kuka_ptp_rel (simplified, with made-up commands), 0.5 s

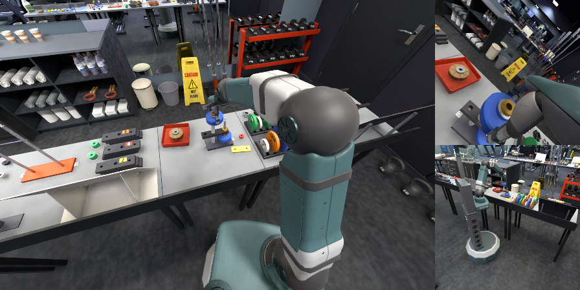R joints -30 22 98 22 0, 574 313 1025, 0 0 -100, 87 49 0, 80, tips 16 0 125, 21 96 127, 4 95 125. Torso joints 599. Base. Head 11 53. Camera 13 188 1543, 60 12 -79, 19 -98 0

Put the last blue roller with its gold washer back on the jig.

PTP_REL {A1 4.82, A2 2.98, A3 -3.27, A4 0.14, A5 0.07}
GRIP(65.5)
SET_thumb({thumb_x -1.0, thumb_y 0.3, thumb_z -0.2})
SET_index({index_x -0.5, index_y 1.1, index_z -0.7})
